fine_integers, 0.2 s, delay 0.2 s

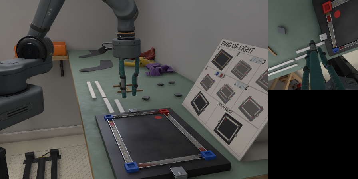R 378 -262 76, 1 -1 -100, -42 -91 1, 35. Base. Camera -425 -749 381, 83 47 -30, 50 -87 0
37831,-26190,7567,30600,-6733,182,3544,0,0,0

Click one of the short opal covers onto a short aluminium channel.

37607,-22472,4146,31108,-4622,63,3544,-6,-3,-3
